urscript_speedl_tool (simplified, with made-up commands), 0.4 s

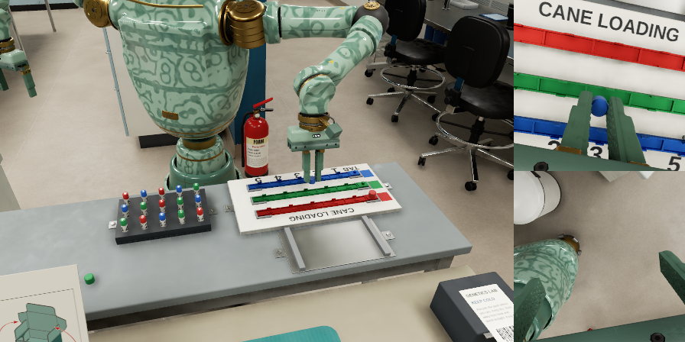R -734 492 1138, 0 100 0, -92 0 40, 110. L 131 547 758, 3 97 -23, -99 0 -16, 16. Base. Camera 1457, 0 57 82, 100 0 0

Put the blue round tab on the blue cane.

right: speedl(in_tool([0.000, 0.000, 0.000, 0.00, 0.00, 0.00]), a=5)
right: rq_move(0)
left: speedl(in_tool([-0.083, -0.208, -0.011, 0.00, 0.00, 0.00]), a=5)
left: rq_move(255)
set_base([0.000, 0.000, 0.000])
